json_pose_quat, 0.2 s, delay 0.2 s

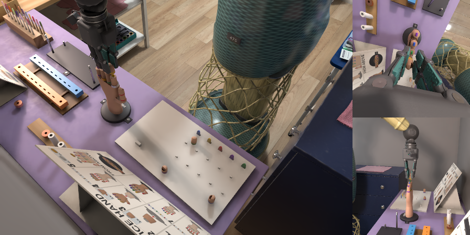R 652 -154 1074, 0 0 -100, -100 -3 0, 18. Camera 952 375 1628, -44 -37 -82, -67 74 2
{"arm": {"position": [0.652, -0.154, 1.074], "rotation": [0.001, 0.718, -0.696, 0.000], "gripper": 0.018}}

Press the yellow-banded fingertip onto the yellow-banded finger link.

{"arm": {"position": [0.652, -0.154, 1.071], "rotation": [-0.001, 0.717, -0.698, -0.001], "gripper": 0.000}}
